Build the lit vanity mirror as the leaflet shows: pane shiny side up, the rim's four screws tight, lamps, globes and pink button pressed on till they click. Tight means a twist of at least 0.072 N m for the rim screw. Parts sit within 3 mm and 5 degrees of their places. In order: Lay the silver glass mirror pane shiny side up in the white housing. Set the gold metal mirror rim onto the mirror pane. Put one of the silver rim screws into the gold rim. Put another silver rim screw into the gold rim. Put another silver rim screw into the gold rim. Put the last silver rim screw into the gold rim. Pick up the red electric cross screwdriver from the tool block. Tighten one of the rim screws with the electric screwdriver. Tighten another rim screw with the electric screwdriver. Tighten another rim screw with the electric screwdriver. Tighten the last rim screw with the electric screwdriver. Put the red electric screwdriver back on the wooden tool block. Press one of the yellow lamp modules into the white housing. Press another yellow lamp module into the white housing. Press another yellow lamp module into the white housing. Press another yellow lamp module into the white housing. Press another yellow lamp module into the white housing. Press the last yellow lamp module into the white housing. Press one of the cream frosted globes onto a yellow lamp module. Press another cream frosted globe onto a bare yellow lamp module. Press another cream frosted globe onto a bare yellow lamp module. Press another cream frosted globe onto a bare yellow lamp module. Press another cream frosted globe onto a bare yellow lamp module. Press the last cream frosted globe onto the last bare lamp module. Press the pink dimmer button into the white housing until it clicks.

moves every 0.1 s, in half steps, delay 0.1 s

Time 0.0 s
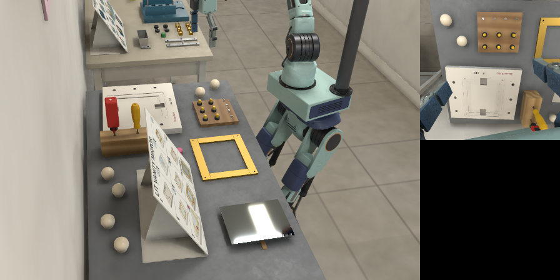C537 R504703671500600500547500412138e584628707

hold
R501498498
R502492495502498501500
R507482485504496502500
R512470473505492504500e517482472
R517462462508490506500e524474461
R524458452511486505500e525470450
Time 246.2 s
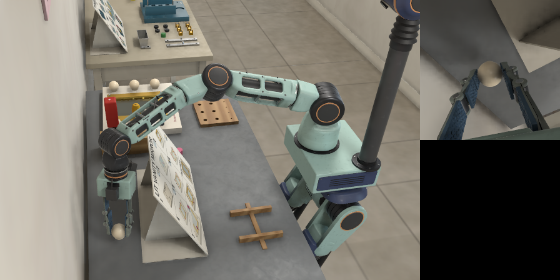C537 R444766486499599484599499485041e512681552

R491448537501508496500
R491450537500508498500
R490450539502508498500
R492454541502510498500
R494456542500510498500
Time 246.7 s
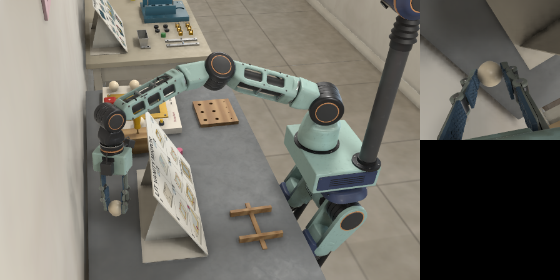C537 R441752496499599485597497477041e514674557

R496456544500510498500
R495456548500510500500e510478532
R497458552500510500500e511478538
R497456562500512500500e516472543
R495452574500514502500e520466545
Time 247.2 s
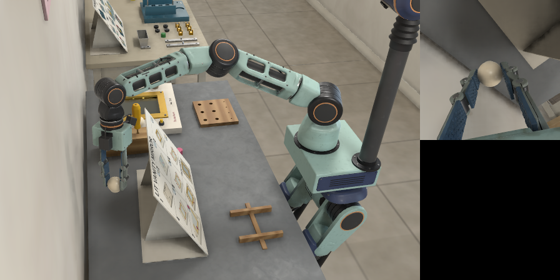C537 R440740510498599485594497467041e517667566

R496450586502516502500e525466550
R496452596500518500500
R498456601500518500500
R497462605500516500500
R499464607502516500500
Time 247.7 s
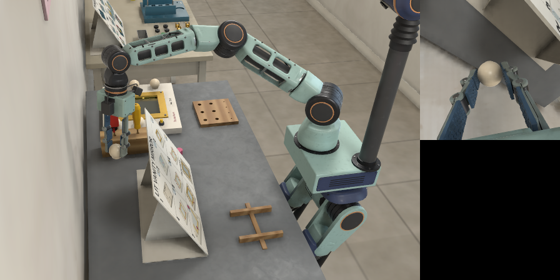C537 R439728536494599485588498453041e524659581

R499470607502516500500e525486548
R502476599500514500500e524492546
R504482587500512500500e521494537
R503484575500510500500
R505486565502510500500
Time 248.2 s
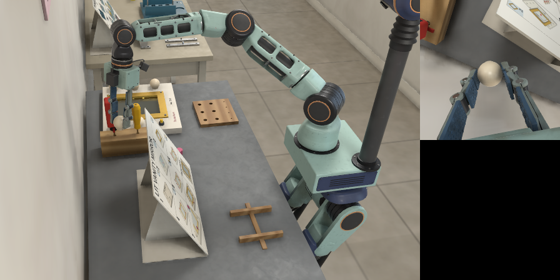C537 R439721561492599486582499442041e530656592

R507490564502508500500
R509492562500508500500
R513494563500508500500
R517494561500508498500
R522496558500508498500
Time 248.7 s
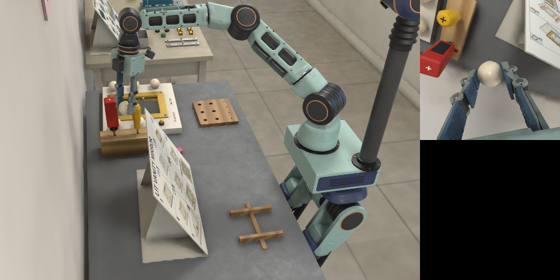C537 R442719578491599487577499436041e535654599

R526498558502508500500
R533502563502508500500e539488540
R541506569500508500500
R547516578500510498500
R552524584500510498500
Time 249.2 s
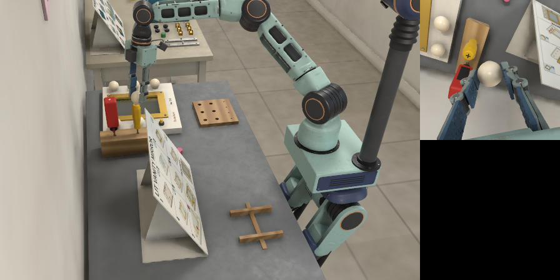C537 R451721597490599489571499430041e546650609

R552540588500512500500
R546556586500512500500
R534572576500512500500
R523582566500510500500e519532539
R517592563500510500500
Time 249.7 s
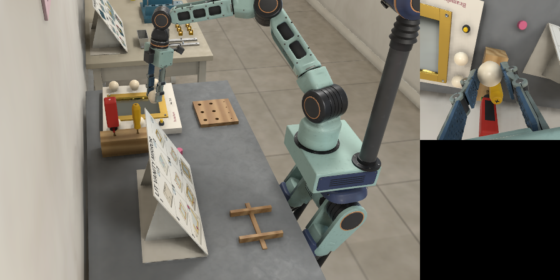C537 R462737618488599490563499423041e556653620

R514590559500510502500
R511588552502508502500
R509584548502508502500
R507568537
R504542525500504502500
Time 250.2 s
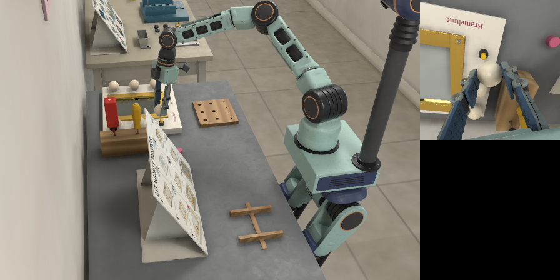C537 R464760632487599490558500418041e557663627

R502520512
R501506504
hold
hold
hold
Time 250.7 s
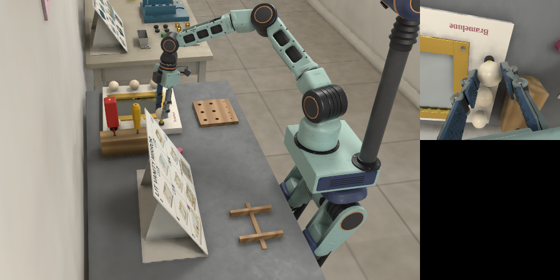C537 R465763633486599490557500418041e557664628

R500510500e499510506
R500522500e497516508
R500526500e495514505
R500524500e495512503
R500522500e495510503
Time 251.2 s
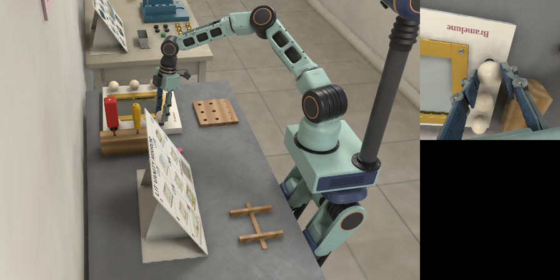C537 R465768633486599490557500418041e556667629

R500522500e495510503
R500522500e496510501
R500520502e494510501
R498516502e496508501
R498514502e498506502
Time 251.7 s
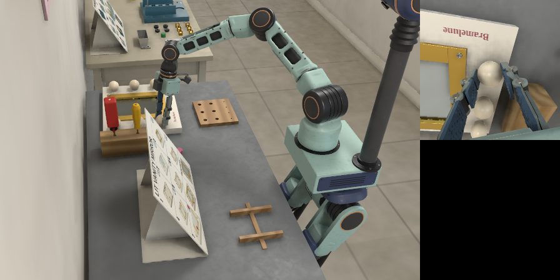C537 R465771633486598490557500418041e555669630

R498506502e500502500
R498500502
R498498502
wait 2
R498500502500500500518
hold
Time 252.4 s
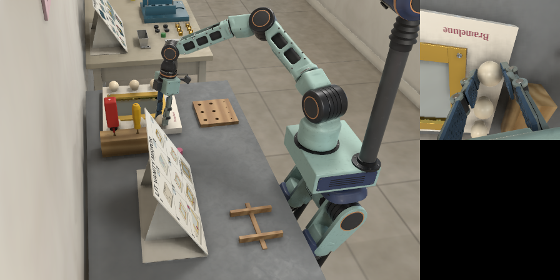C537 R465771633486599490557500418041e556668630

hold
hold
R500500498
hold
hold
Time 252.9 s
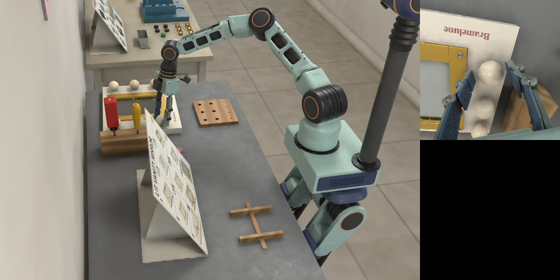C537 R465771633486598490557500418059e555669630

hold
R500482500
R500464500
R500454500
R503456496500504500483
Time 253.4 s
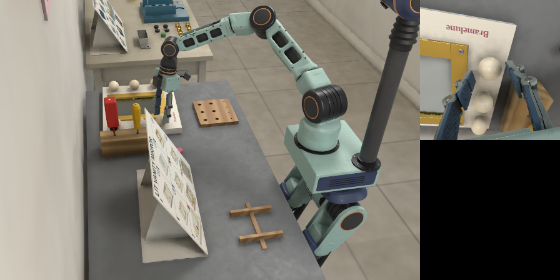C537 R464765633486598490557500418059e557665628

R511464477500512498500
R523472453500520498500e521452483
R535492428500524498500e523446479
R543510411500524498500e519442468
R547520402500526498500e510444459
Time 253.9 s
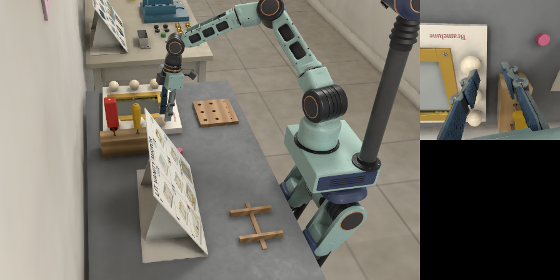C537 R472760619485599494541500409042e561652623

R547522400500526498500e505446454
R544522405500526498500
R540524417498524498500
R526528443498514500500
R514532474498506500500
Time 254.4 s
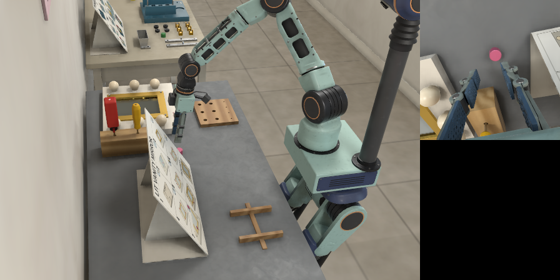C537 R483766596485599497521501402042e560640610

R505522493
R500508498
hold
hold
hold
hold
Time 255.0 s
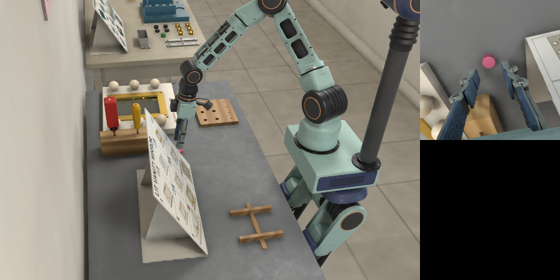C537 R484769595485599497520500402042e559641610

R500514500
R500528500
R500532500
R500530500
R500526500
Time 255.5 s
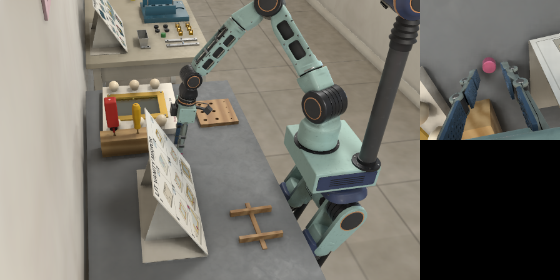C537 R484776595485599497520500402042e555644611

R500522500e489512505
R500512500e495508505
R500504500e498502502
Re500500498
R500500500502500500460
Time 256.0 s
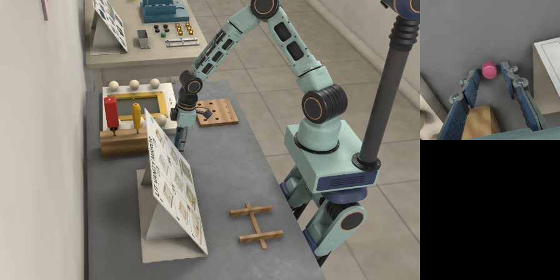C537 R484779595485599497520500402042e554646612

R500498500502500500460
R500498500500500500460
R500500500500500500465
hold
hold
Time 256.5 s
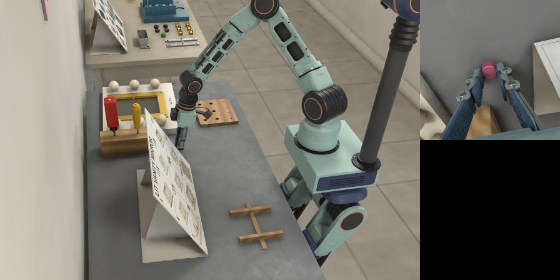C537 R484778595485599497520501402024e554646611

hold
hold
R500484500
R499466504
R498458528
R492462557
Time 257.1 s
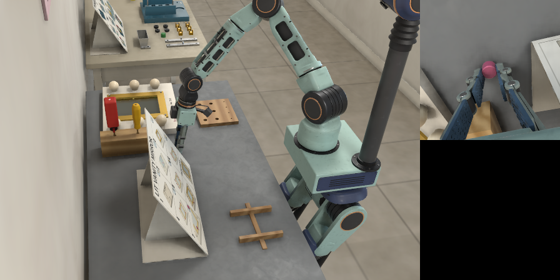C537 R483774596485599498520501402024e557643611

R488474583e530520545
R486484599
R485488607
R485488605500500500500
R485488603
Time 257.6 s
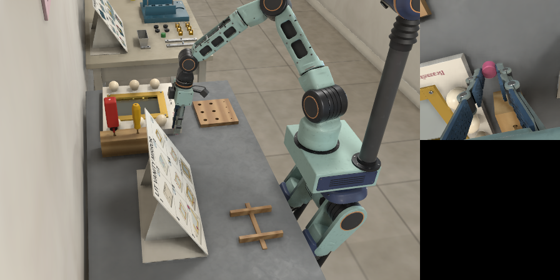C537 R480768620485599497520500402024e563650622

R485486607e507540535
R485486607e503544533
R485488607e498546528
R485488603
R483488605
